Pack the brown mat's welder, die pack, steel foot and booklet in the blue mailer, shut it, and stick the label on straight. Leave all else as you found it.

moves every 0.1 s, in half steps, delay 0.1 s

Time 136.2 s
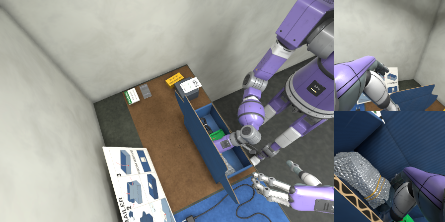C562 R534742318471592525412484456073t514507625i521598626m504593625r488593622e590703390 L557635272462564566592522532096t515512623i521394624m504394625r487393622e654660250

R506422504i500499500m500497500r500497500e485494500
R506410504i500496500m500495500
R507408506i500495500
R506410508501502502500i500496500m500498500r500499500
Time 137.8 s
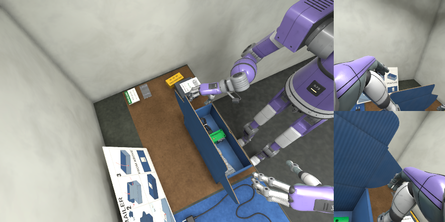C562 R517709374458591495410459515070t515504624i521589626m504589625r488590622e595699433 L557635272462564566592522532096t515512623i521394624m504394625r487393622e654660250

R455520623466530498500
R456522621466530498500e540480541
R457526623464532499500e534484533
R458528620462534498500e527490521
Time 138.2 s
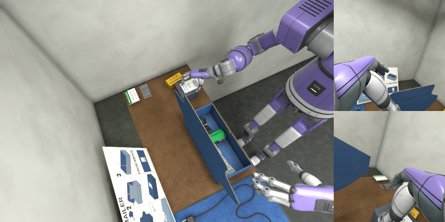C562 R507713399457588480415469543070t515504624i521589626m504589625r488590622e604694446 L557635272461564566592522532096t515512623i521394624m504394625r487393622e654660250

R457534618461534496500e516494510
R453534620461534496500e505494506
R455540619462534493500e495496504
R456550607464532494500e484500498
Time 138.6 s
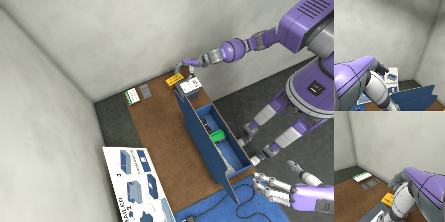C562 R497720424454582466428488568070t515504624i521589626m504589625r488590622e608692450 L557635272461564566592522532096t515512623i521394624m504394625r487393622e654660250

R459554589470528496500e475502494
R466554557479520496500
R479544522488510499500
R489528505
